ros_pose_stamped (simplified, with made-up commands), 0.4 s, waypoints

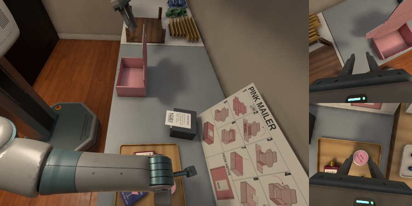R 775 -548 22, 21 -1 -98, -6 -100 0, 57. L 645 257 202, 40 -16 -90, -34 -94 2, 45. Base. Camera 685 -613 660, 9 58 -81, 100 -6 6
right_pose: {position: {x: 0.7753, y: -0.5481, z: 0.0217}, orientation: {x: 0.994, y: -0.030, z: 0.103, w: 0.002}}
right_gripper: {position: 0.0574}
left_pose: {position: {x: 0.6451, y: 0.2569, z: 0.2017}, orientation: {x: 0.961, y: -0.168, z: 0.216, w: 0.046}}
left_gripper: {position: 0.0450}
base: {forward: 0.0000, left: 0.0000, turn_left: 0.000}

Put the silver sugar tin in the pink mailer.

right_pose: {position: {x: 0.7511, y: -0.5040, z: 0.0779}, orientation: {x: 0.994, y: -0.031, z: 0.105, w: 0.004}}
right_gripper: {position: 0.0446}
left_pose: {position: {x: 0.6450, y: 0.2570, z: 0.2017}, orientation: {x: 0.962, y: -0.163, z: 0.214, w: 0.047}}
base: {forward: 0.0005, left: 0.0000, turn_left: 0.000}
